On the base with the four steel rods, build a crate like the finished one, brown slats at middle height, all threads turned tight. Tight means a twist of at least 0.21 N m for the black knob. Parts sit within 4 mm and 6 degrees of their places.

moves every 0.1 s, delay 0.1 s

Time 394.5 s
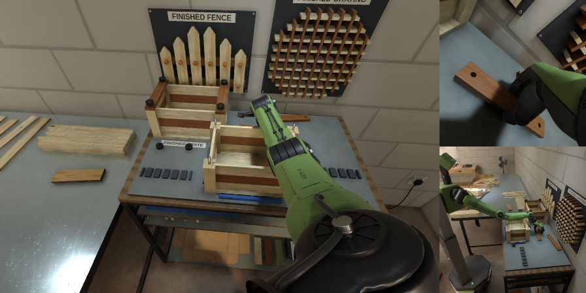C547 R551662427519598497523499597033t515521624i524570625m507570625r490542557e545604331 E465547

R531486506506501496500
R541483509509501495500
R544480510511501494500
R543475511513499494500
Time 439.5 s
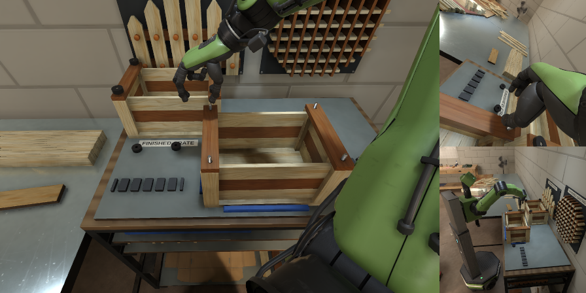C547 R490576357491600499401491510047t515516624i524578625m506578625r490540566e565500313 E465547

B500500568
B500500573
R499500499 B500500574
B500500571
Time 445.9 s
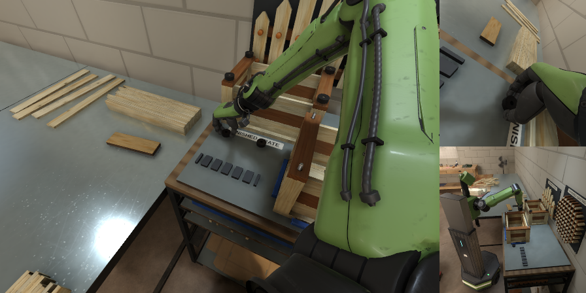C547 R507629384507599511416500554025t515524625i524565626m506564626r490540566e558525334 E465547

Rt501511497i499496498m500497498r500500497
Rt501515496i499494498m500495497
Rt501513497m500495498r500500497
Ri499493498m500494498r500500497
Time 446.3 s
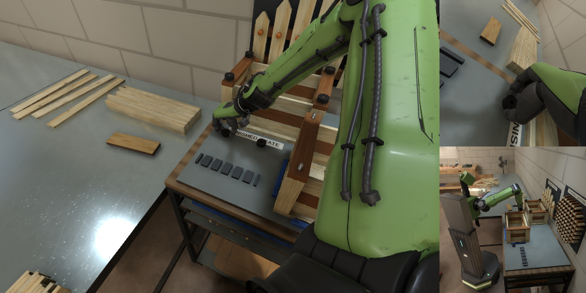C547 R507629384507599511416500554024t515526624i524565625m506564625r490540563e558525334 E465547

hold
Rr500500497
hold
Rm500495498r500501497
hold
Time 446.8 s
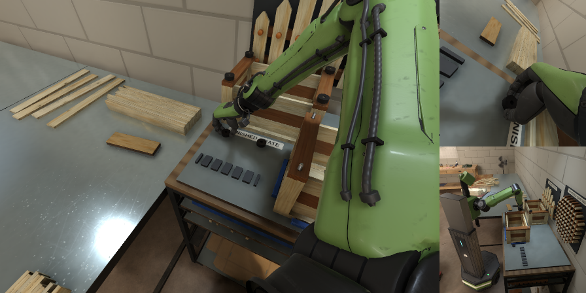C547 R507629384507599511416500554024t515526624i524565625m506564625r490540559e558525334 E465547

hold
Rr500501498
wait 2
R500496501499500501500
R500493501499500503500
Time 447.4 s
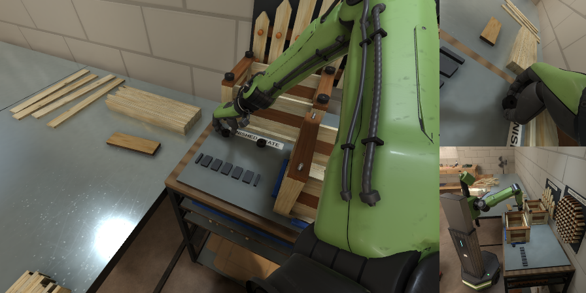C547 R507629384507599511416500554024t515526624i524565625m506564625r490542556e559525334 E465547

R500490500498500504500
R501489500497499504500
R501490499496497503500
R501492498497494502500
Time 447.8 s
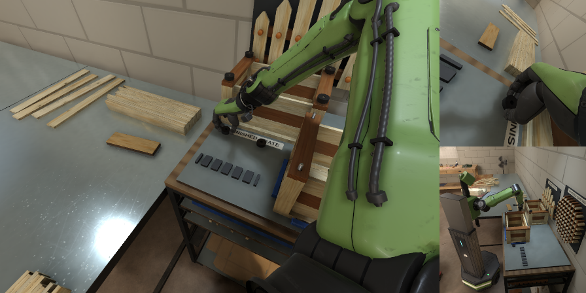C547 R507625384502600508416498554024t515526624i524565625m506564625r490542556e562525333 E465547

R501494495498490500500
R501495492498487498500
R500495491499484498500
R501495491499483498500
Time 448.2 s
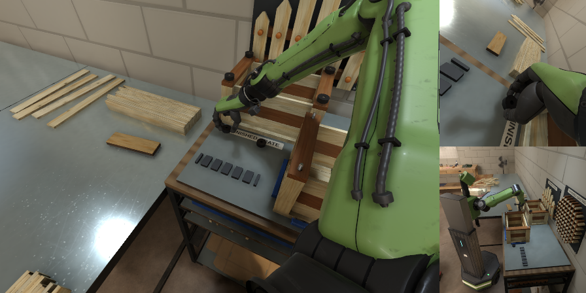C547 R508622381501600504408500539024t515526624i524565625m506564625r490542556e564525332 E465547

R502494491499483499500
R502493490499483499500
R502493490500483500500
R502492490500483500500
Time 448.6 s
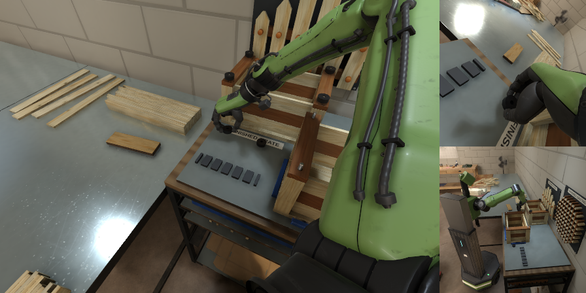C547 R508619377502600503401501514024t515526624i524565625m506564625r490542556e565524331 E465547

R503491490499483500500
R504491491500483501500
R504492491500484501500
R503493492500487501500
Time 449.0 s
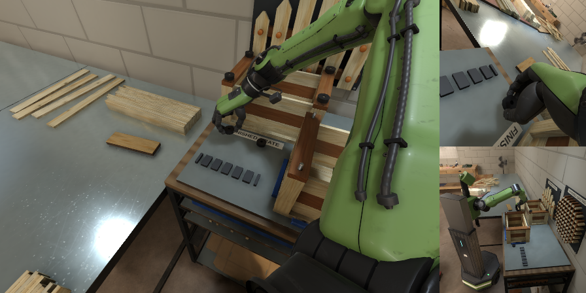C547 R510616373499600504401500489024t515526624i524565625m506564625r490542556e565523330 E465547

R502494494500491501500
R502495496500494501500
hold
R500500499500499500500
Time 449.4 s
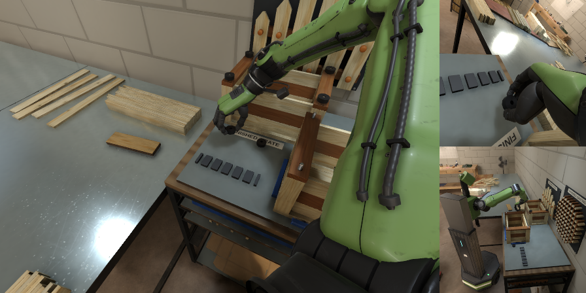C547 R510614371497600503403498476024t515526624i524565625m506564625r490542556e565523330 E465547

hold
hold
R500499500
R500496500
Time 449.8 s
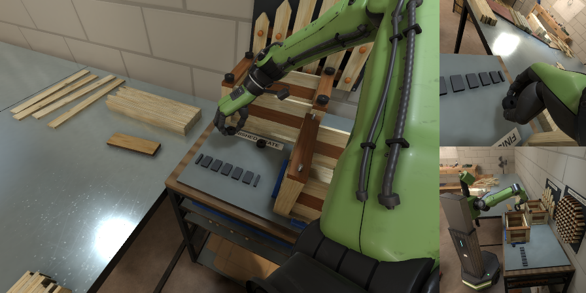C547 R510614371497600503403498476024t515526624i524565625m506564625r490542556e565523330 E465547

R500491500e500493500
R500484500e500484500
R500478499e500478500
R500474499e500476499
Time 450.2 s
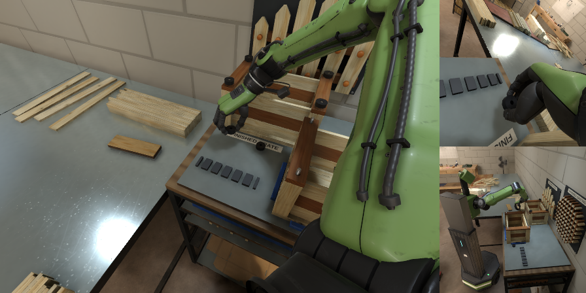C547 R510614371497600503403498476024t515526624i524565625m506564625r490542556e565523330 E465547

R500471499e500476499
R500473500e500476499
R501475500e500477500
R501477499e500478500
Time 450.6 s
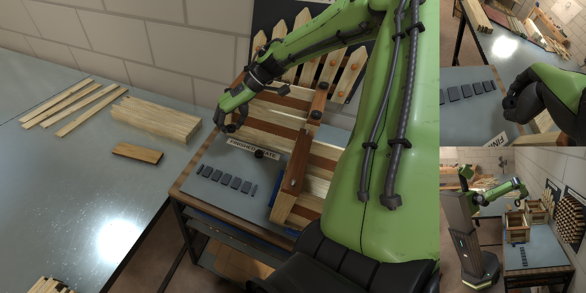C547 R510612371497600503403498476024t515526624i524565625m506564625r490542556e565522330 E465547

R500477499e500478500
R500477499e500478500
R500477499e500478500
R501477499e500478500
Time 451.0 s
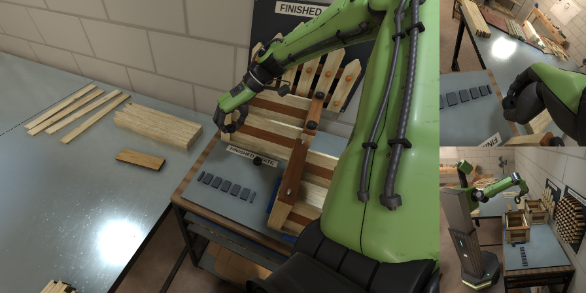C547 R510612371497600503403498476024t515526624i524565625m506564625r490542556e565522330 E465547

R501477499e500478500
R501479499e500478500
R500483499e500479501
R500489499e500487501
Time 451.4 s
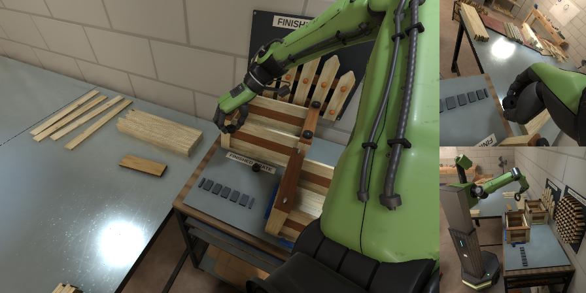C547 R510614371497600503403498476024t515526624i524565625m506564625r490542556e565523330 E465547

hold
hold
hold
hold
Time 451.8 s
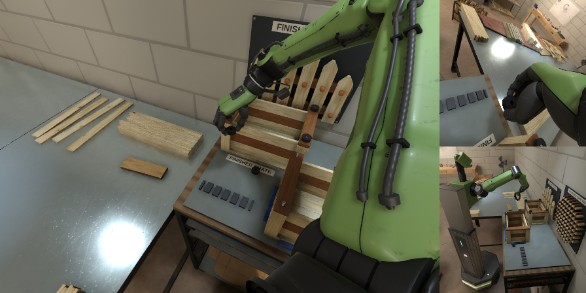C547 R510614371497600503403498476024t515526624i524565625m506564625r490542556e565523330 E465547

hold
B500500499
R500499500 B500500490
B500500473
B500500455
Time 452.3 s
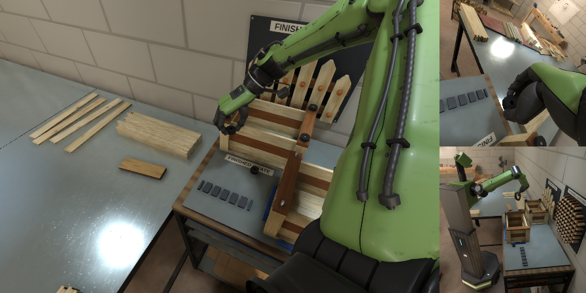C547 R511614371498600503403498476024t515526624i524565625m506564625r490542556e566523330 E465547

R503500500 B500500442
B500500435
B500500433
B500500437
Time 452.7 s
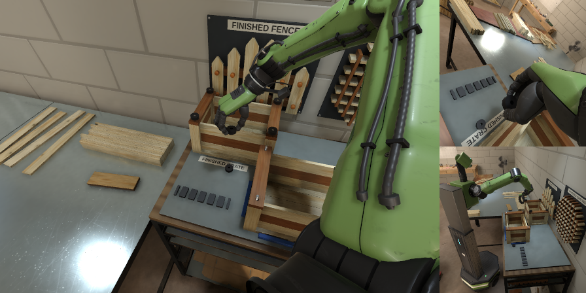C547 R511614371497600503403498476024t515526624i524565625m506564625r490542556e565523330 E465547

R499499499500500500500 B500500447
B500500460
B500500477
R498500500
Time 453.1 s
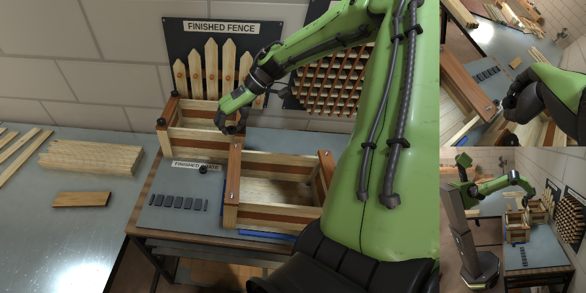C547 R511614371497600503403498476024t515526624i524565625m506564625r490542556e565523330 E465547

R497499500
hold
hold
hold
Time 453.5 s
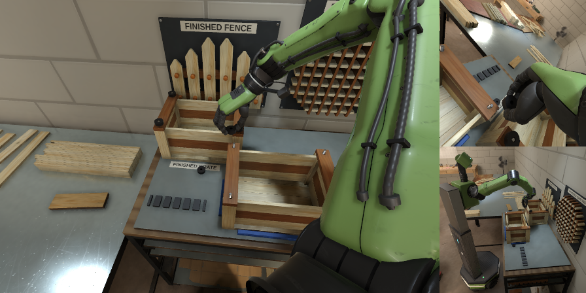C547 R510614371497600503403498476024t515526624i524565625m506564625r490542556e566523330 E465547

hold
hold
hold
R500498498500497500500
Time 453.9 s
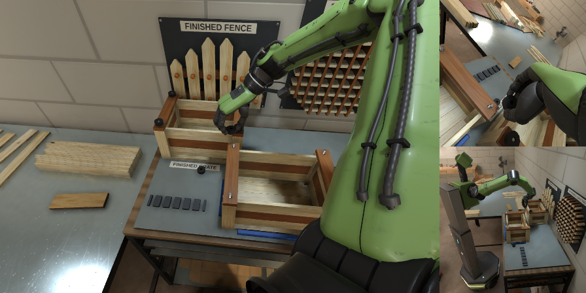C547 R510614371497600503403498476024t515526624i524565625m506564625r490542556e566523330 E465547

R501496497500494501500
R502494496500491501500
R503492495500488501500
R503490493500486502500
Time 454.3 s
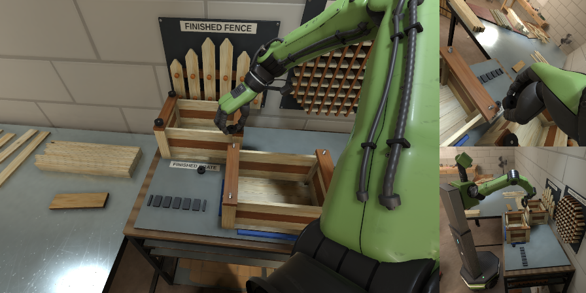C547 R511611369496600503407497464024t515526624i524565625m506564625r490542556e565522330 E465547

R504490492500485502500
R504494492500485502500
R504501492501486502500
R502512495502491501500
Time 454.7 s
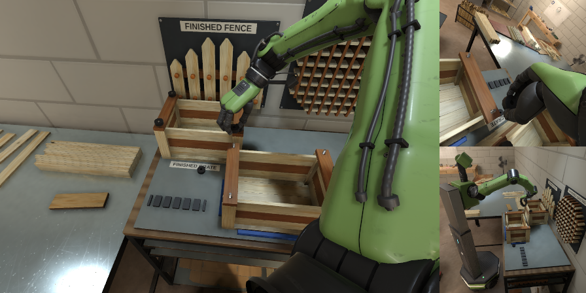C547 R513609366492600502417494444024t515526624i524565625m506564625r490542556e563522331 E465547

R501520498503496499500
R500519499
R500513499502501499500
R500509499
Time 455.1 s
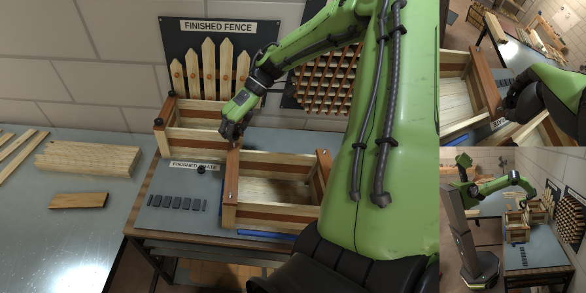C547 R513615366492600505419496441024t515526624i524565625m506564625r490542556e562523332 E465547

R500507499
R499505500501500500500
hold
hold
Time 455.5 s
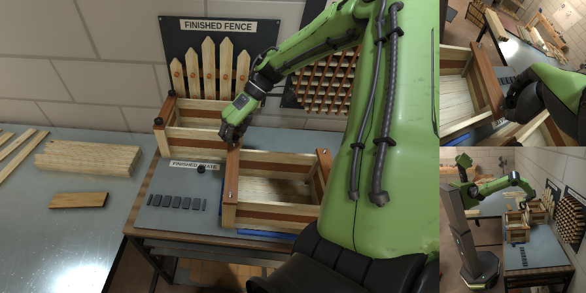C547 R513617366493600506419498442024t515526624i524565625m506564625r490542556e562524332 E465547

hold
R501502499500501499500
R501504499
R500505499500501499500
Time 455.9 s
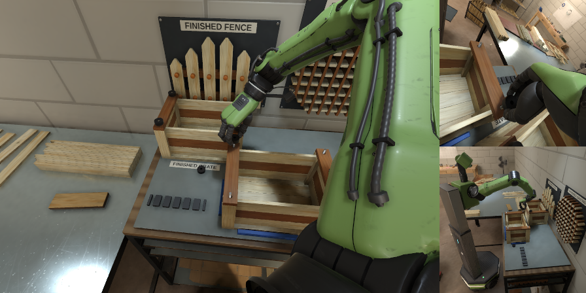C547 R513619366494600507418499443024t515526624i524565625m506564625r490542556e562525333 E465547

R500505499500502499500
R500505499
R500505499501502500500
Rt501513497m499496499r500501500
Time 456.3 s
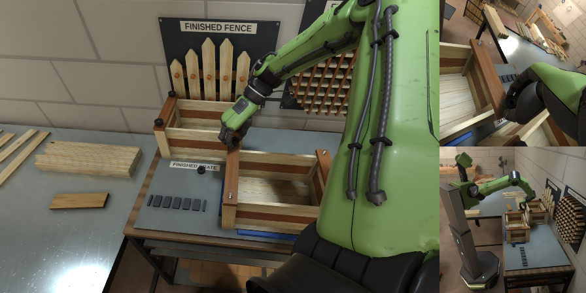C547 R513621365494600507417499445024t515526624i524565625m506564625r490542556e562526333 E465547

hold
hold
hold
hold
hold
